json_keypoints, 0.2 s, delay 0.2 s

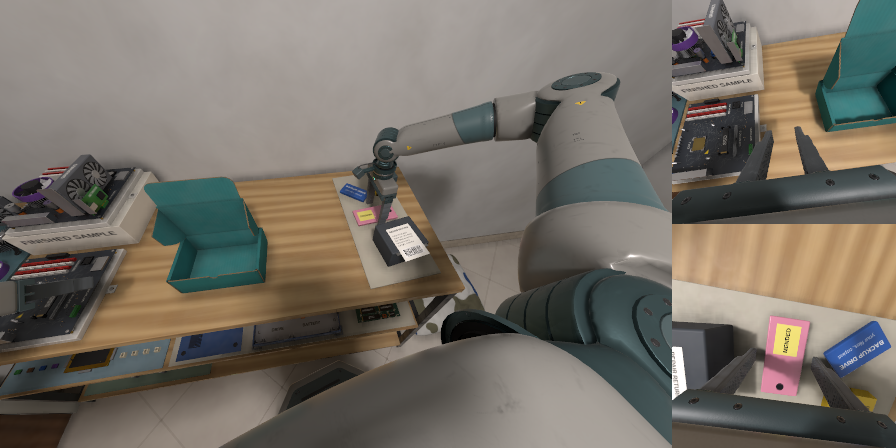R 561 -375 27, 0 -1 -100, 99 -16 0, 101. L 526 389 170, 55 -15 -82, -26 -97 0, 40. Base. Head -24 50. Camera 125 -31 608, 58 -26 -77, -40 -92 0
{"right": {"points": [560.8, -374.8, 146.7, 501.0, -366.0, 26.7, 620.3, -384.8, 26.7]}, "left": {"points": [459.7, 407.2, 268.1, 518.2, 360.6, 169.6, 533.8, 418.4, 169.7]}, "base": [0.0, 0.0, 0.000], "head": [-0.415, 0.877]}

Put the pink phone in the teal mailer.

{"right": {"points": [561.9, -374.7, 140.9, 501.9, -365.8, 21.0, 621.2, -384.7, 20.8]}, "left": {"points": [459.8, 407.2, 268.1, 518.3, 360.5, 169.6, 533.9, 418.3, 169.7]}}
